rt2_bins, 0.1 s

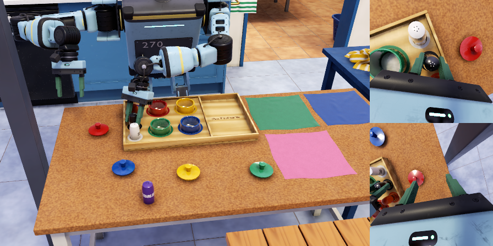R 475 -381 159, 38 -6 -92, -16 -99 0, 70. L 531 -163 57, 36 -26 -90, -58 -82 0, 35. Base. Camera 1700 -136 838, -82 12 -57, 15 99 0

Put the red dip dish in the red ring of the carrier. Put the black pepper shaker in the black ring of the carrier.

0 128 128 128 128 128 128 92 128 128 128 128 128 128 134 128 128 128
